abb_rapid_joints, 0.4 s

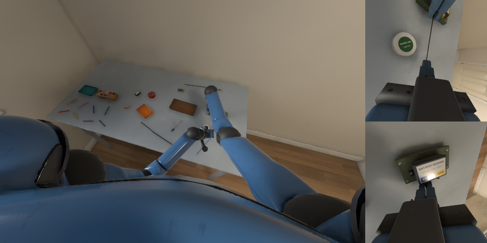R joints -15 41 47 -18 -101 22, 612 -141 838, -13 -35 -93, -11 -92 37, 8. L joints -36 1 100 13 -57 36, 469 -119 843, 44 -55 -71, -10 -81 57, 0. Torso joints 680. Base. Camera 97 11 1590, 50 9 -86, 17 -98 0
T_ROB_R: MoveAbsJ [-15.3,41.1,46.6,-18.1,-100.6,21.8], vmax, fine, tool0;
T_ROB_R: g_MoveTo 7.6;
T_ROB_L: MoveAbsJ [-35.9,0.6,99.7,13.1,-57.3,35.6], vmax, fine, tool0;
T_ROB_L: g_MoveTo 0.0;
Set_torso [680.3];
Set_base [0.0,0.0,0.0];

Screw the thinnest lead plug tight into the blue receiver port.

T_ROB_R: MoveAbsJ [-6.7,34.3,61.3,2.2,-100.5,13.9], vmax, fine, tool0;
T_ROB_R: g_MoveTo 0.0;
T_ROB_L: MoveAbsJ [-35.9,0.5,99.8,13.2,-57.3,35.6], vmax, fine, tool0;
T_ROB_L: g_MoveTo 0.3;
Set_base [0.1,0.0,-0.1];
